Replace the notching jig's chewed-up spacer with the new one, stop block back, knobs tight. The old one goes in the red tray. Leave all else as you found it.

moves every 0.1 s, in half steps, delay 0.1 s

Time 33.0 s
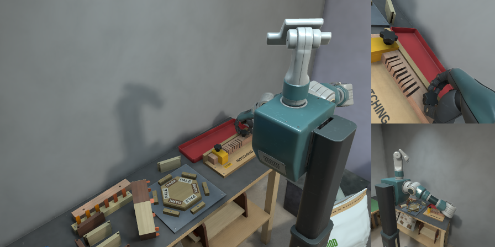C535 R556770608500600500406500533029t515525624i524569625m505569625r490542556l478542551e648694565

R503492500500436500500e480492520
R501492502500430500500
R500492500501420502500
R500492500500410503500
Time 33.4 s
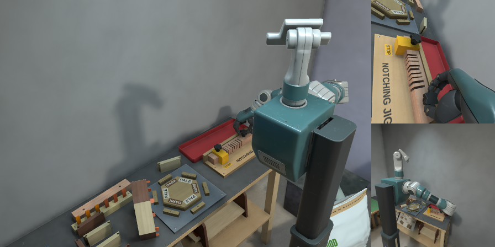C535 R556770608500600501402500482029t515525624i524569625m505569625r490542556l478542551e643696568

R500492500498406501500
R500492500500412500500
R500490500500426500500
R500490500500448500500
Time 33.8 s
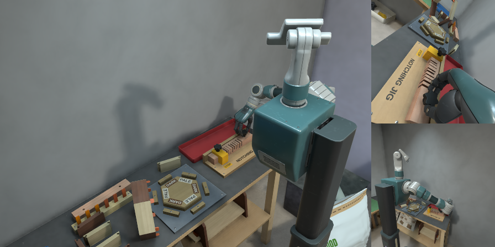C535 R556770608499600500426500432029t515525624i524569625m505569625r490542556l478542551e630701572

R500490500500472500500
hold
hold
R499490498500478500500
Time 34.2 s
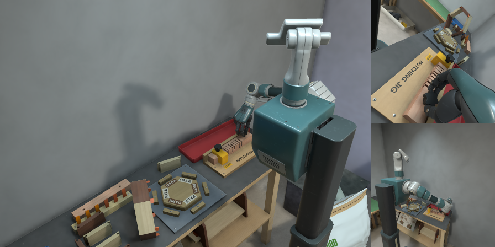C535 R556770608499600500433500426029t514525624i524569625m505569625r490542556l478542551e626702573

R499492498500456500500
R497492500500432500500
R497490500500418500500
R497490500500410500500
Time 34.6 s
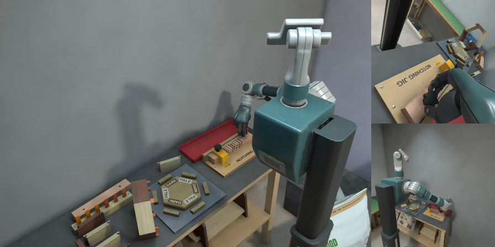C535 R556770608499600500468500405029t514525624i524569625m505569625r490542556l478542551e615702576

R497490500500408500500e426484521
R499492498499406498500
R498496497499408498500
R498498497499422498500e460482510
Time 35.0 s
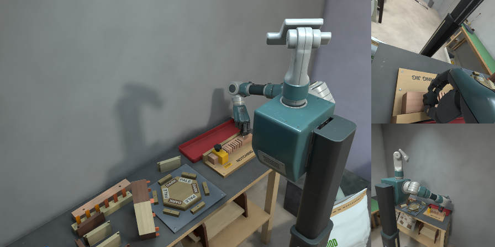C535 R556769608499600500533500405028t514525624i524568625m505569625r490542556l478542551e602700579

R499498496502440499500
R502498496502468499500
R502498496500488500500
hold
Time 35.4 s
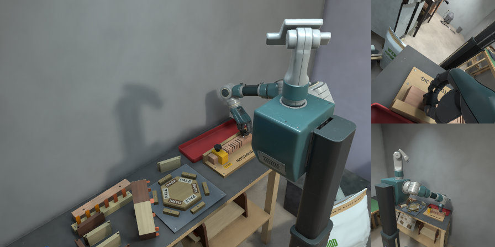C535 R556769608499600500558501418028t514525624i524568625m505569625r490542556l478542551e600698581

hold
R499486496500504500500e500484507
R502476493500506500500t505539483i496477492r500501500e508474511
R510478490502516499500e520482507
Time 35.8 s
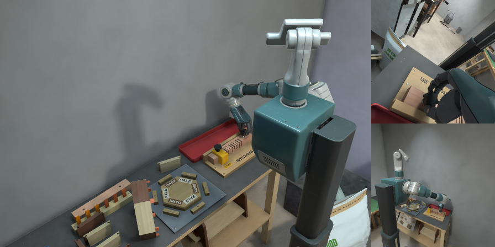C535 R556767608499600500556500417029t514525624i524569625m505569625r490542556l478542551e601695582

R517488482500526500500e531496502
R523494478500538500500
R528498474500546500500
R533500470500550500500
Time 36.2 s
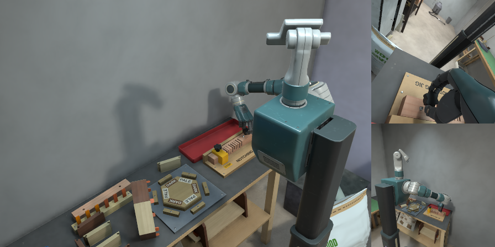C535 R561765603500600500530500405029t514525624i522569625m505568625r490543556l478542551e610694581

R533498470500552500500
R533498470500554500500
R532500469500554500500
R531506472500550500500
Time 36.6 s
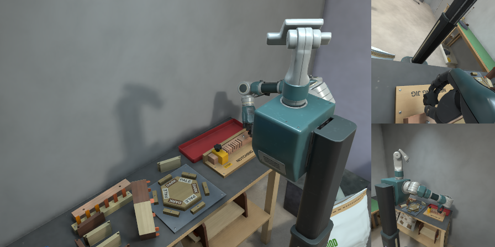C535 R567765599500600500497500400029t514525624i522569625m505568625r490543556l478542551e625693578

R530512473500546500500
R525520476500540500500
R518530481501530502500
R509546488501516502500
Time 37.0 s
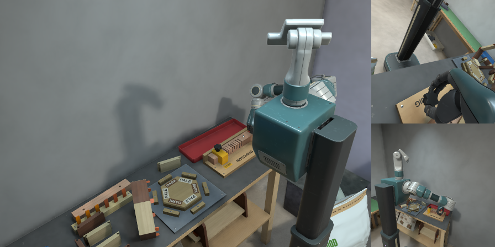C535 R572770594500600500469500405029t514525624i522569625m505568625r490543556l478542551e636692574

R502554493500506500500
R500546497
R500530497
R500518497
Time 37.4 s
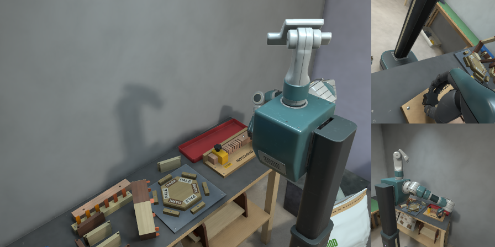C535 R572779594500600500466500406029t514525624i522569625m505568625r490543556l478542551e634696573

R501512494
R500506497
R500502497
hold
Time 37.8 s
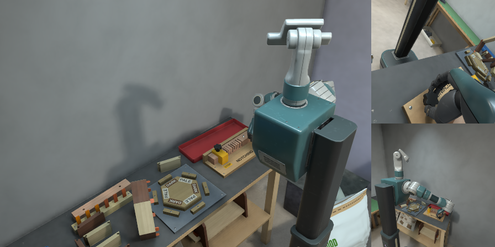C535 R572781594500600500466500406029t514525624i522569625m505568625r490543556l478542551e633697573

hold
Rt502521494i500488497m501489497
Rt499500500i500499500m500499500
Rt500499500i500501500m500501500
Rt500499500i499502500m499502500
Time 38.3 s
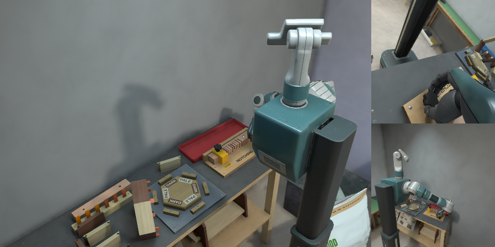C535 R572781594500600500466500406032t513522624i523570625m505570626r490543556l478542551e633697573

Rt500499500i499502500m500502500
Rt500498500i499503500m500502500
Rt501491500i500508500m500508500r500498503l501498502
Rt501489500i501511500m500511500r500497504l500499503
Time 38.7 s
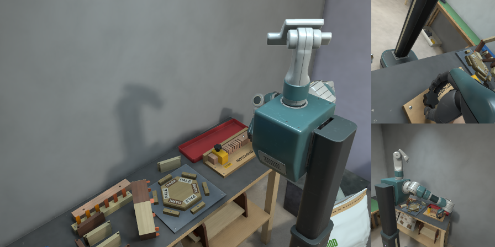C535 R573781594500600500466500406039t513520624i522574626m505574626r490542557l478542551e633697573

Rt501492500i502508500m501508500r500500505l501498506
Rt501497500i502503500r500499503l500499504
Ri501500500r500500502
Rr500500502l500500502
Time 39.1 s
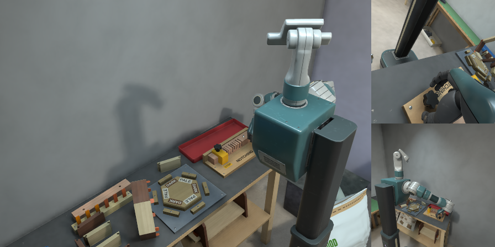C535 R572781594500600500466500406055t515512624i524582626m506581626r490541563l478540557e633697573

Rr500500502
Rr500500502
Rr500500502l500500501
Rr500500502
R500488497
R500470497r500499501l501500501
R499448498
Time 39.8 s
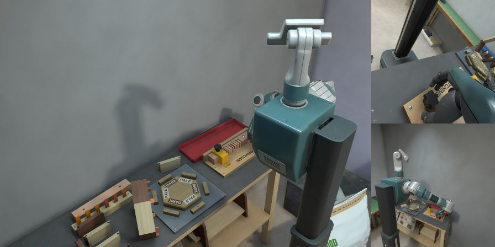C535 R573778594500600500466500406055t515512624i524582626m506581626r490541565l478540559e634696573

R499428498l501499501
R492422496500504500500
R481430492500512500500
R461450484500522500500
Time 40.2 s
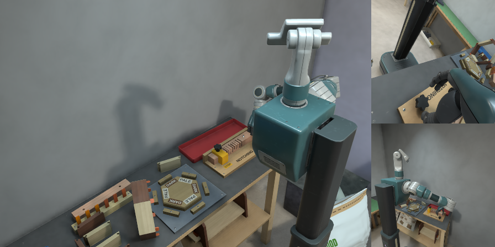C535 R571764593500600501463500407055t515512624i524582626m506581626r490540566l479539560e639689574

R437472480500536500500
R417488472500546500500e490506503
R404496469500554500500e485510504
R398498467501558502500
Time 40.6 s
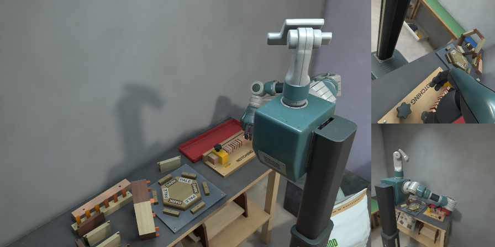C535 R558760590500600500441500419055t515512624i524582626m506581626r490540566l479539560e637690574

R396500465501560502500
R398500464501560502500
R399498465501560502500
R406498468501554502500
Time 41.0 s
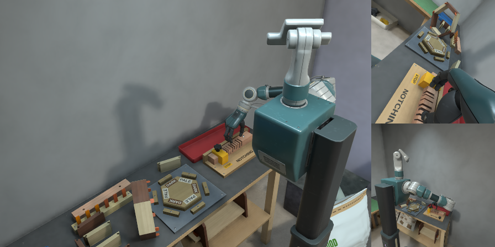C535 R537760583500600500413500451055t515512624i524582626m506581626r490540566l479539560e631695575

R420498473501546502500
R440506480501534502500
R462516486501522502500
R483528490500512500500
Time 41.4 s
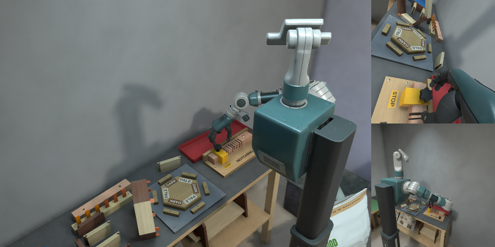C535 R522761579499600500402499478055t515512624i524582626m506581626r490540566l479539560e624700575

R494536495
R499530496
R500516497
hold
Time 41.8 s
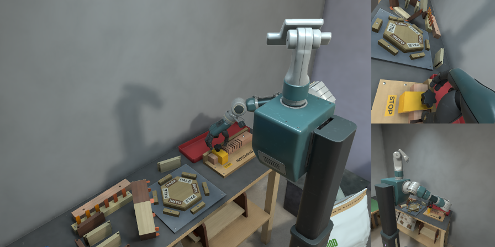C535 R520767578500600500402499482055t515512624i524582626m506581626r490540566l479539560e623703574

hold
hold
R498500494t500505500i500495500m500495500
R497500492503500500500
Rt500505500i500495500m500494500
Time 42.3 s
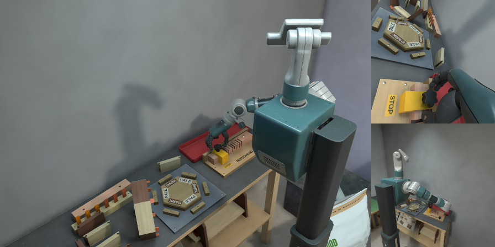C535 R520767578499600500402499482048t515515624i524578626m506578626r490540566l479539560e623703574

Rt500504500i500495500m500494500
Rt500504500i500495500m500494500
Rt500504500i500494500m500494500
Rt500504500i500494500m500494500
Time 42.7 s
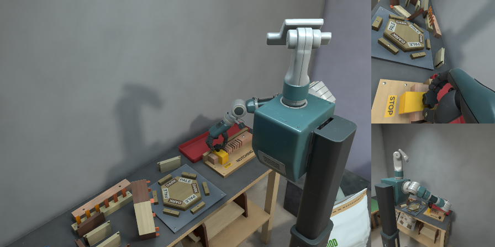C535 R520767578499600501402499482035t515520624i524571626m506570626r490540566l479539560e623703574

Rt500504500i500494500m500494500
Rt500504500i500499500m500500499
R502500496500496500500t500507499i499495499m500495498
R502500496500474500500t502523494i498488497m499487495r500501498l500500498
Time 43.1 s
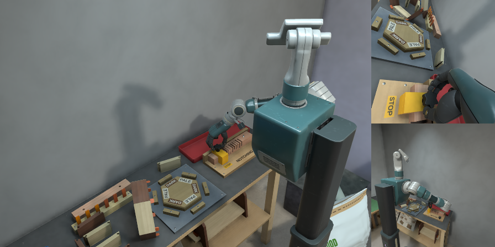C535 R520767578499600501402499479031t515523624i524569626m506569626r490540566l479539560e623703574

R500500497500448500500t504537486i498479493m499480492r500500497l500500497
R500500497500424500500t504540482i498476491m499478490r500500497l501500497
R500500497500408500500t504541482i497476491m499477490r500500497l501501497
R500498497500396500500r500500497
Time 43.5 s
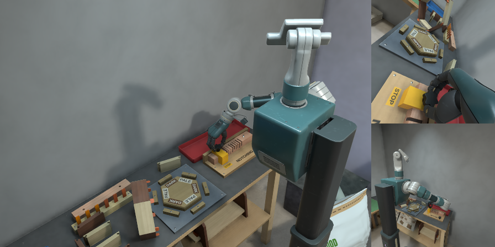C535 R520768577499600500428499431028t515525624i523568625m505567625r490540562l479539556e614703576

R500498497500392500500r500500497l500500498
R499498498502402499500r500500497l500500498e408492511
R499498498502422499500
R499498498500452500500m502479491r500501497l500501498
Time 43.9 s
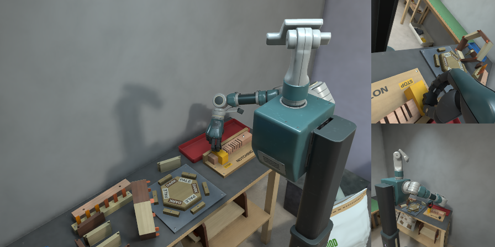C535 R520768577499600500482500402028t517524624i522568625m504566625r491540559l479540553e597702578

R499498498500480500500
hold
Rt501541482r499501499l500501499
Rt500536486i499480494m498481492
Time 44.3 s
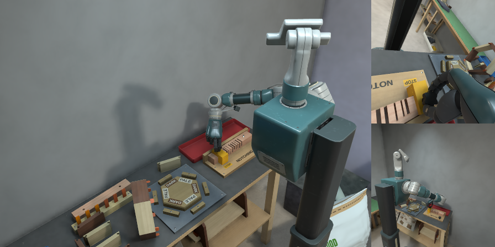C535 R520768577499600500487500401028t517524624i523568625m507567626r490541557l479541552e595702578

R498498497t500516496i500491498m499492497r500501500
R496496495t501500500i499500500m501500500r501499500l500499501
R488496491t501499500i499501500m501501500
R483496488t500499500i499502500m500501500
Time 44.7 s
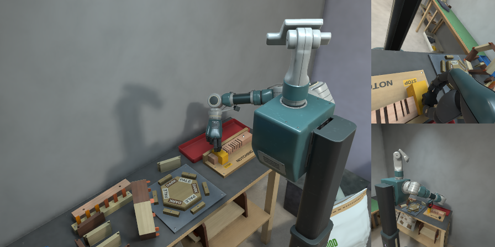C535 R519767577499600500486500401034t518520625i523569626m508568626r491540557l478540552e594702578

R476498481500502500500t499500500i500503500m500502500
R472498473500506500500t498498499i500505500m500505500r500500501
R474498462500510500500t498496499i500509500m500509500r499500503l500500503
R482498453500512500500t498497499m499509500r499499504
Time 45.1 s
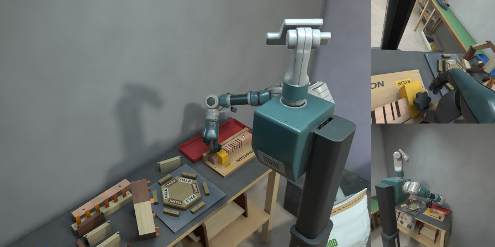C535 R514767573499600500483500402047t516512625i523575626m507573626r491540558l478540553e591703577

R498498454500514500500t498501499i501504499m499506499r499500506
R512498459500514500500t500504499l500500502
R526500471500516500500t503506500i501500500r500501503
R537500482500516500500t506505500r500500502l500500502
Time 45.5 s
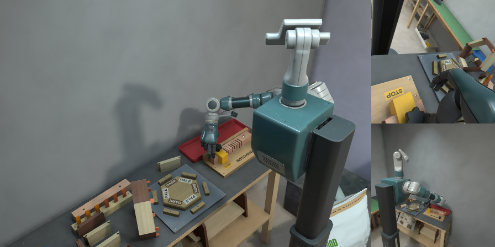C535 R515767565498600500472500404047t509517623i524579625m506579625r490540564l478540557e597705576

R540502503499516498500t508502501r500500502
R537504520499518498500t508498501l501500502
R522504533502520499500t506494502e529488506
R508504541502520499500t503490502
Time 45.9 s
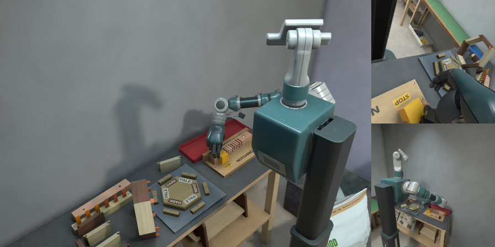C535 R521767568499600500463500407041t519523623i524579625m506579625r490540566l478540559e605704577

R490502543500518500500t499489502l500499501
R475500536500518500500t496490501
R462498523500520500500t494493500
R456498508501520502500t492497499
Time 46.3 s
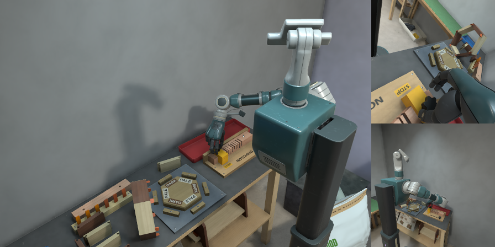C535 R518767575499600500450500413054t521510625i524579625m506579625r490540566l478539560e603703577

R457498492501520502500t492501499
R463498478500520500500t494504500
R475496466500520500500t497507500
R491498462500520500500t499508500
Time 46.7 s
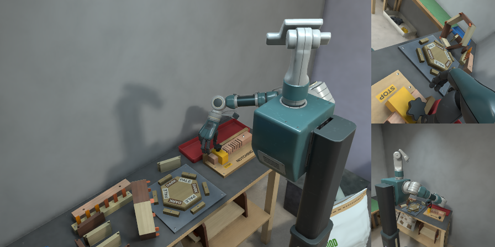C535 R510767573499600500439499421056t511508624i524579625m506579625r490540566l478539560e600705576

R509498466500522500500t502509500
R523500470500522500500t504507500
R534500482500524500500t507504500
R540502500502524499500t507500500
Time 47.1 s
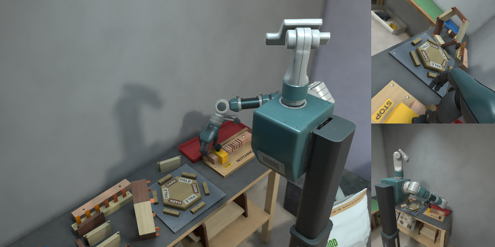C535 R512766567499600500427499431043t510521623i524579625m506579625r490540566l478539560e608705576

R537504520502524499500t507496501
R530504533500524500500t504492501e537484502
R515504544500524500500t501488502
R498502551502524499500t496487501
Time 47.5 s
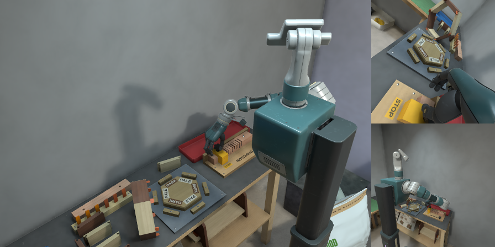C535 R518766572499600500417499445043t523521624i524579625m506579625r490540566l478539560e615703576

R480500547502524499500t492489501
R466498535501524502500t491494500
R459498516501524502500t491500500
R458498501501524502500t493504500
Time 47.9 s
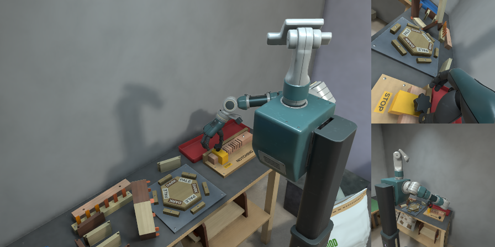C535 R513767580499600500408499460058t516506625i524579625m506579625r490540566l478539560e612703576

R465496484500524500500t496507500
R475498474500524500500t499508500
R491498464502524499500t503509500
R507498462502524499500t505507500
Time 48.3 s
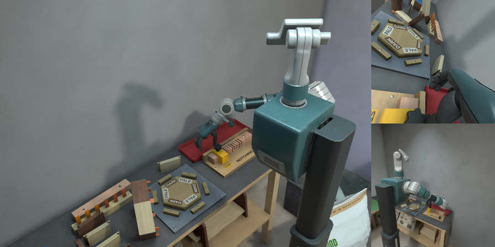C535 R507766576499600500403499476051t508514624i524579625m506579625r490540566l478539560e610705576

R524500469500524500500t507504500
R536502481500526500500t508499500
R542504499500526500500t507496500
R544504515500526497500t504492501
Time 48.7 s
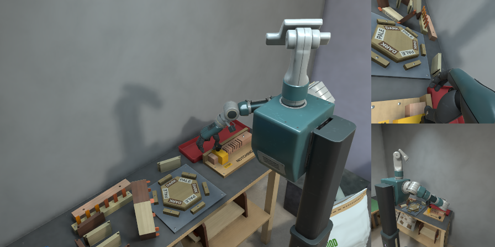C535 R512766572498600500400498495040t520524623i524579625m506579625r490540566l478539560e617706574

R537504532500524497500t500489501
R525504544502524499500t496488501
R508502551502524499500t492490501
R492502549502524499500t491496500
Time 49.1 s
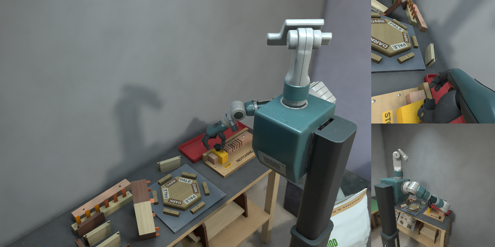C535 R517766579499600500401499511055t522509624i524579625m506579625r490540566l478539560e622705573

R475500536502524499500t490502500
R466498521503524500500t493505500
R464498505501522502500t496508500
R467498490500522500500t500509500
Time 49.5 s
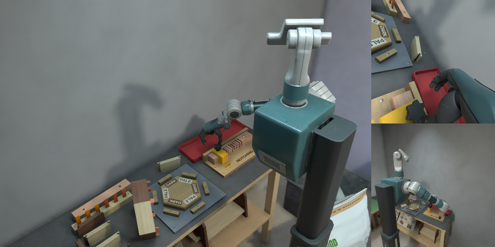C535 R510766585498600500404499529055t509509624i524579625m506579625r490540566l478539560e616709572

R478500474502522499500t503509500
R490500463502522499500t505507500e489520488
R507500462500524500500t507503500
R522502466500524500500t507498501
